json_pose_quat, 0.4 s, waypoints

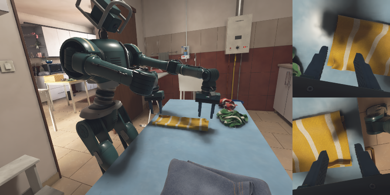R 280 72 866, 8 0 -100, -100 0 -8, 47. L 553 68 868, -8 1 -100, -100 0 8, 47. Base. Camera 573 -694 1172, -40 88 -25, 91 40 -8
{"right": {"position": [0.280, 0.072, 0.866], "rotation": [0.029, -0.707, 0.706, -0.027], "gripper": 0.047}, "left": {"position": [0.553, 0.068, 0.868], "rotation": [0.022, 0.706, -0.707, -0.031], "gripper": 0.047}, "base": [0.000, 0.000, 0.000]}

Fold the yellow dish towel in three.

{"right": {"position": [0.281, 0.073, 0.811], "rotation": [0.022, -0.707, 0.706, -0.022]}, "left": {"position": [0.550, 0.071, 0.811], "rotation": [0.019, 0.707, -0.707, -0.028]}}
